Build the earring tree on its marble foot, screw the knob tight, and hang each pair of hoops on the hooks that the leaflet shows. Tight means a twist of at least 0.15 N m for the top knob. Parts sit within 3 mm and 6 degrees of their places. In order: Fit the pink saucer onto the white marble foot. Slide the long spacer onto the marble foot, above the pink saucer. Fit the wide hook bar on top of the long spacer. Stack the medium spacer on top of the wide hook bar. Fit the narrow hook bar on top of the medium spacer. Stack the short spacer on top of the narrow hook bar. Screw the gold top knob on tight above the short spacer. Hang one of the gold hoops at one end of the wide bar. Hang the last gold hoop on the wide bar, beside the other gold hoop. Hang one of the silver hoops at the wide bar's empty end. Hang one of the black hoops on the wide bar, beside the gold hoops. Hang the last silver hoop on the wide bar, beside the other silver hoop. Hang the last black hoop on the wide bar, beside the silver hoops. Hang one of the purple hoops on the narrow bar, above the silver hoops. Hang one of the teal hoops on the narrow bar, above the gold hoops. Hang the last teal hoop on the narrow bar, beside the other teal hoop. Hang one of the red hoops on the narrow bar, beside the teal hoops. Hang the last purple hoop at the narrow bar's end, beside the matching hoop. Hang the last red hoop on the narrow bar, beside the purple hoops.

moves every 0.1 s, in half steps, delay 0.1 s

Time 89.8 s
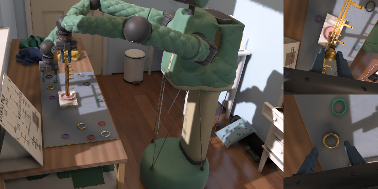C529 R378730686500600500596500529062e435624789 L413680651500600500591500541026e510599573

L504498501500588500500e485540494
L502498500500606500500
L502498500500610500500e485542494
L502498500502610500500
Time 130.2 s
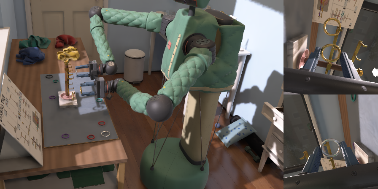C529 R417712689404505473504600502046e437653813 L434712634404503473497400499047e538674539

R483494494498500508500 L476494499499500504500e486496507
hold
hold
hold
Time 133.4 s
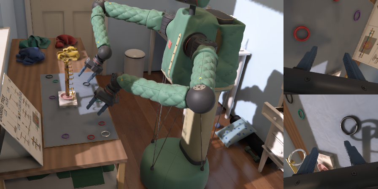C529 R429727697444581485578558521062e441642823 L457725598444581484422442477062e576650524

R512504519510498463500 L540508452510500463500
R510504521510498463500 L540508450510498463500
R508504520510498463500 L540506452510498463500
R507504522509498463500 L540506452510500463500
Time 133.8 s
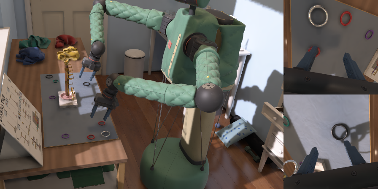C529 R431728701467594492591534526062e442640826 L465727587468594491410466473062e584648523

R506502520509498463500 L540504452510500465500
R506502520510498465500 L539504454510500465500e500492500
R505500515509498471500e494502488 L534504461507500471500
R503500513507498479500 L523500472505500479500
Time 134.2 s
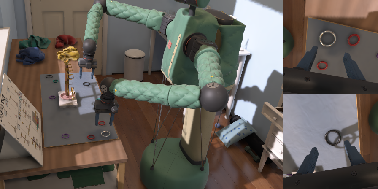C529 R432730705493600498596507528062e443640827 L473729576493600498404492472062e588647522

R502498509 L513498487503498488500
R503500505501500496500
hold
hold
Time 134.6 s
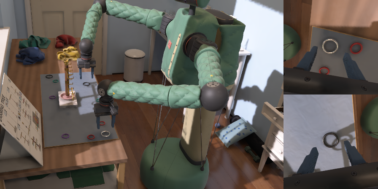C529 R432730705500600500596500529062e443639827 L476730573500600500404500471062e588646522

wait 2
R501498504
hold
R501498504
hold
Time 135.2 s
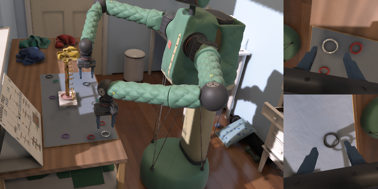C529 R432730706500600500596500529062e443640827 L476730573500600500404500471062e588646522

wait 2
R502524502
R502550502
R502556502
R500542502e492522482
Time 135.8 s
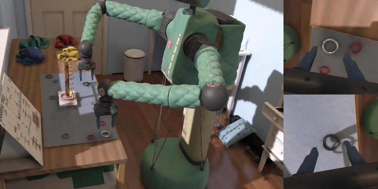C529 R432735706500600500596500529062e442643826 L476730573500600500404500471062e588646522

R502522502
hold
hold
R502498502500500500460
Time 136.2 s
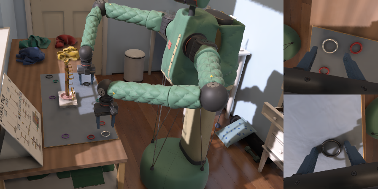C529 R432741706500600500596500529062e442645825 L476730573500600500404500471062e588646522

R502498502500500500460
R502498502500500500460
R502498502500500500460
R502498502500500500490
